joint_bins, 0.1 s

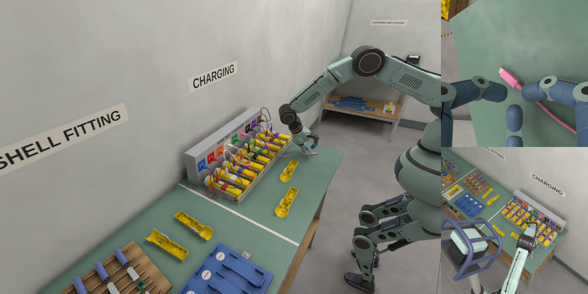R joints -21 52 79 -15 75 -12, 427 126 30, -41 -37 -83, 62 55 -56, 18, tips 0 -17 132, 15 8 133, -15 9 133. Torso joints 268. Base. Camera 192 1162 679, 52 -67 -53, -80 -59 -4

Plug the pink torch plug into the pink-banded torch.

129 128 130 128 126 129 32 128 128 128 128 128 128 128 128 128 128 128 128 128
